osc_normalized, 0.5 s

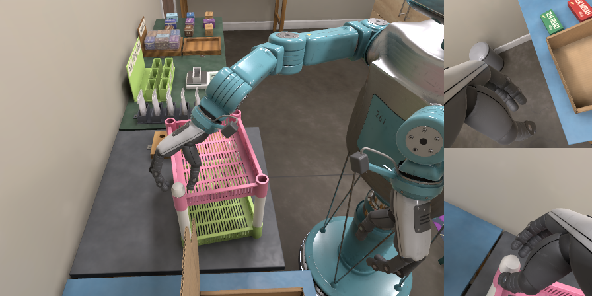R 716 34 250, 13 34 -93, 96 -29 3, 37, tips 15 21 124, 21 73 125, 4 73 125. L 430 280 257, 16 -34 -93, 4 -94 35, 28, tips 15 -26 124, 22 -68 125, 4 -69 125. Base. Camera 744 468 742, -21 -71 -68, -96 29 -1

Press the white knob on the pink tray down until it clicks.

[-0.125, 0.082, 0.088, 0.000, 0.000, 0.000, 0.22, 0.000, 0.000, 0.000, 0.000, 0.000, 0.000, 0.000, 0.000, 0.000, 0.000, 0.000, 0.000, 0.000, 0.000, 0.000, 0.42, 0.000, 0.000, 0.000, 0.000, 0.000, 0.000, 0.000, 0.000, 0.000, 0.000, 0.000, 0.000]
